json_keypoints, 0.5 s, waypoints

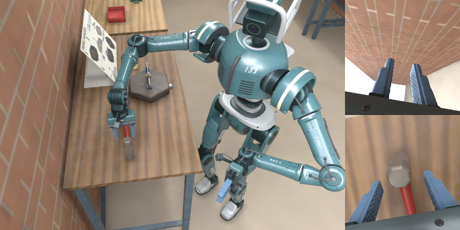R 543 -216 144, 8 14 -99, 88 -47 0, 62. L 460 263 188, 97 23 0, -1 5 -100, 26. Base. Camera 892 501 1138, -44 -50 -75, -75 66 0
{"right": {"points": [534.4, -232.7, 262.1, 507.3, -196.5, 143.6, 579.7, -235.4, 143.7]}, "left": {"points": [343.3, 234.7, 187.6, 459.7, 263.9, 165.0, 460.1, 261.7, 210.7]}, "base": [0.0, 0.0, 0.000]}

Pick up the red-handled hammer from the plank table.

{"right": {"points": [530.8, -227.1, 221.5, 504.2, -190.4, 103.0, 575.9, -230.5, 103.0]}, "left": {"points": [343.3, 234.5, 187.4, 459.7, 263.9, 165.0, 460.1, 261.7, 210.7]}, "base": [-0.1, -0.1, 0.000]}
